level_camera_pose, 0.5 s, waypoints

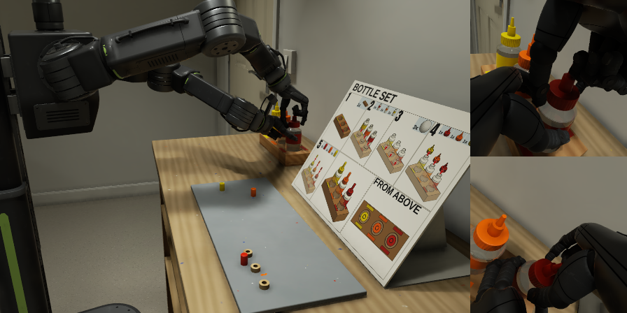R 172 286 1126, 0 100 0, 98 1 21, 25, tips 13 12 105, 13 65 105, 5 35 58, -8 34 52, -18 33 47. L 170 327 1126, 82 57 -1, -1 0 -100, 38, tips 14 -14 104, 21 -64 105, 6 -65 105, -8 -36 47, -18 -35 42. Base. Camera 406, 0 33 94, 100 0 0
R543571532500600500598501521025t500500500i500500500m500500500r500500500l500500500 L543582532582557499499500400038t500500500i500500500m500500500r500500500l500500500 B500500500

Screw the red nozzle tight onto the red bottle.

R543572532500600500524500597026i499500500m500502508r500500503l500500502 L543582531582557499499500400023t502460484i497522493m499522493
